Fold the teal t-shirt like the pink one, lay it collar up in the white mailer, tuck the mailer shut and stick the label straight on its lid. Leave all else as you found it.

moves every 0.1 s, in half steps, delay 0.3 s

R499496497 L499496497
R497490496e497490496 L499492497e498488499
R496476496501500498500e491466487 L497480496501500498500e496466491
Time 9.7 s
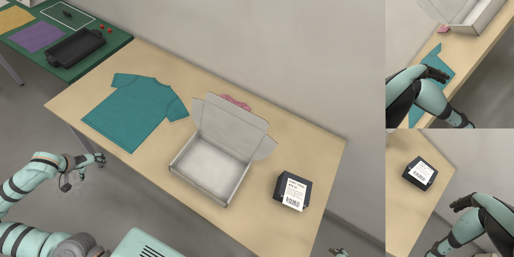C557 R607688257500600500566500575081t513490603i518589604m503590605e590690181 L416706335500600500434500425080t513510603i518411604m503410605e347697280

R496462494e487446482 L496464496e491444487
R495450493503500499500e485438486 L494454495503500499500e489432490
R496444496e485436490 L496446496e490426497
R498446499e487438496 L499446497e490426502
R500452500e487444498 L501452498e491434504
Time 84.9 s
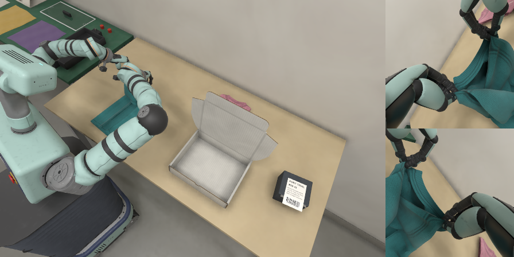C557 R456697436503600507539492592000t512539601i518547605m503546604e477638345 L429697458507600505418508444000t511460601i519455604m504454604e341681470

B488497502
R497494496503500499500 B473494504
B460491506
R492488485 B452489507
B450489508
B454490507
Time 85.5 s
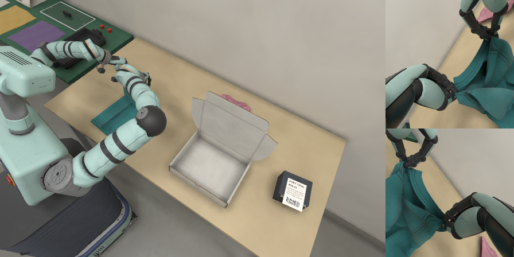C557 R453698434503600507538492592000t512539601i518547605m503546604e473638341 L425698455506600504418508443000t510459601i519456604m504454604e337681465

B464492505
B478495503
hold
hold
hold
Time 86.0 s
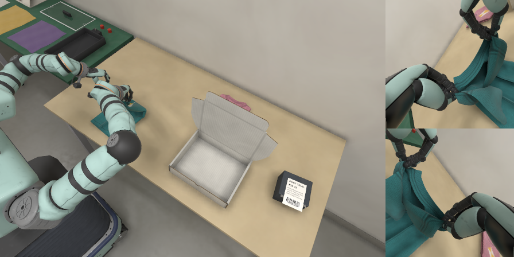C557 R436697412503600509536491593000t512539601i518547605m503546604e460638322 L408696433507600506420509441000t510459601i519456604m504454604e321681442

hold
hold
hold
hold
hold
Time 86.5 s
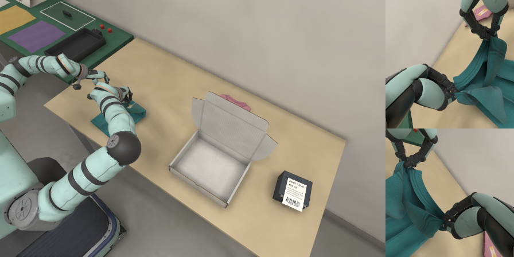C557 R436698412503600508536491593000t512539601i518547605m503546604e459638321 L408698433506600505420508441000t510459601i519456604m504454604e320681441

hold
hold
hold
hold
hold
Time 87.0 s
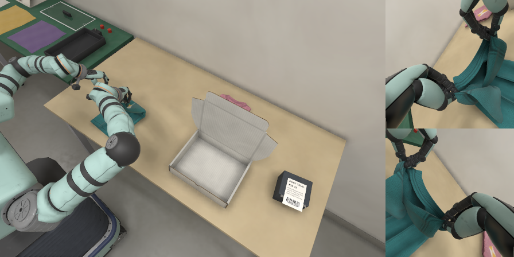C557 R436697411503600508536491593000t512539601i518547605m503546604e459638321 L407697432506600505420508441000t510459601i519456604m504454604e320681441

hold
R499500497 L499498497
R499500497 L499500497
Re497498505 Le499500493
R501498498e495490506 Le496496489
R499498497e493488505 L499498497e494492486
